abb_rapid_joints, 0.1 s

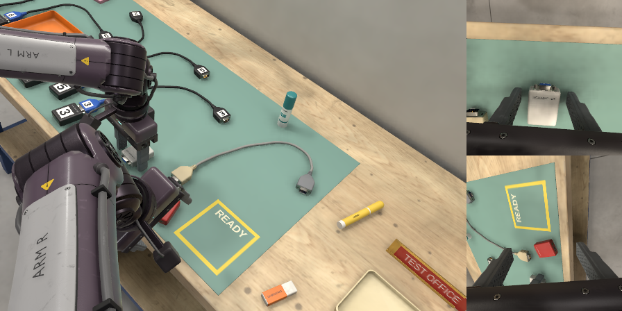R joints 129 33 -126 112 -54 -2 77, 557 -121 122, 49 8 -87, -87 4 -49, 89. L joints 101 -6 -139 36 -65 46 135, 658 93 17, 0 1 -100, 5 100 1, 63. Torso joints 672. Camera 317 -389 684, 56 38 -74, 68 -71 15
T_ROB_R: MoveAbsJ [129.4,33.4,-126.0,112.3,-54.0,-2.2,77.2], vmax, fine, tool0;
T_ROB_R: g_MoveTo 89.0;
T_ROB_L: MoveAbsJ [100.6,-6.2,-139.1,35.6,-65.3,45.6,134.6], vmax, fine, tool0;
T_ROB_L: g_MoveTo 62.8;
Set_torso [671.5];

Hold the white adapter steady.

T_ROB_L: MoveAbsJ [100.4,-5.5,-138.0,36.1,-65.1,44.4,135.0], vmax, fine, tool0;
